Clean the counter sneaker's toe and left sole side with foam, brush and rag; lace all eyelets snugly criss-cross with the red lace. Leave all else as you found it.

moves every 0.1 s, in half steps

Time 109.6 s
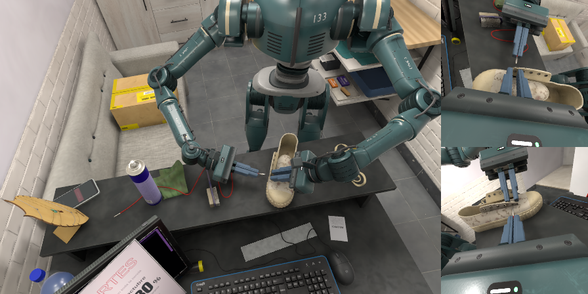C552 R511684365594524475471515406001e433651447 L521680362430564532530485594010e623642386

hold
hold
hold
hold
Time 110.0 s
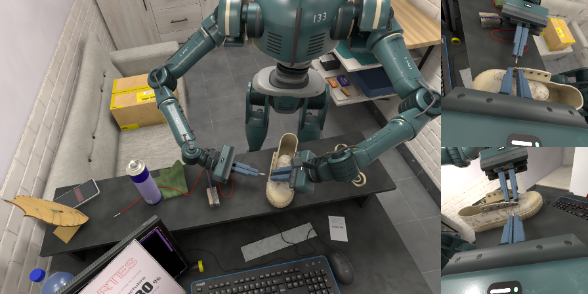C552 R511684365594524475471515406001e433651447 L521680362430564532530485594010e623642386

hold
hold
hold
hold
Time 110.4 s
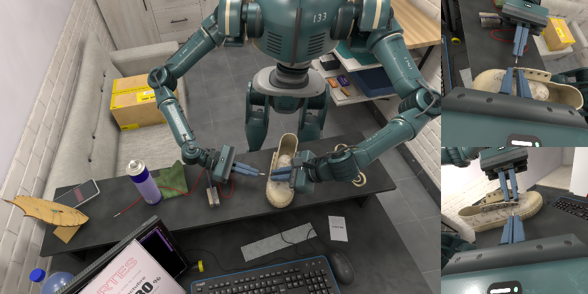C552 R511684365594524475471515406001e433651447 L521680362430564532530485594010e623642386

R504504499 L501502502
R509508499
R515504497 L501502502
R517498493
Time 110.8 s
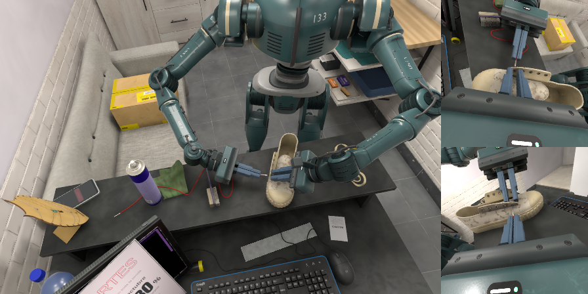C552 R514685365594524475471515406001e433652446 L521680362430564532530485594010e623642386

R514496495
R508498497
R504498499
R505498497
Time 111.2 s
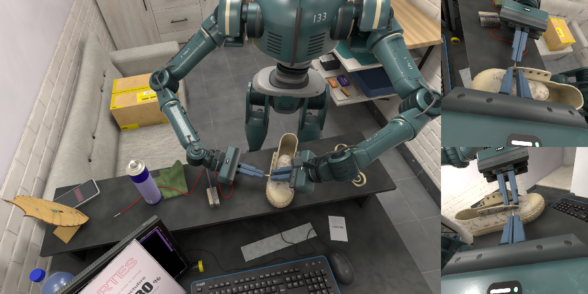C552 R515684364594524475471515406001e434652445 L521680362430564532529485594010e623642386

R506498498
R508498497
R511498495
R513496494
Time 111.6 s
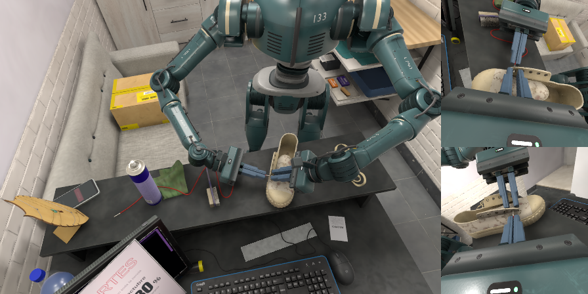C552 R517684363594524475471515406001e435652444 L521680362430564532529485594010e623642386

R514496495
R512496496
R510496498
R509498496
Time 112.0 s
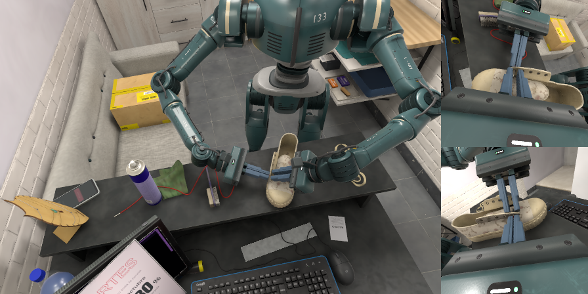C552 R520683362594524475471515406001e436652442 L521680362430564532530485594010e623642386

hold
R502500499
L500500500500500500490
hold
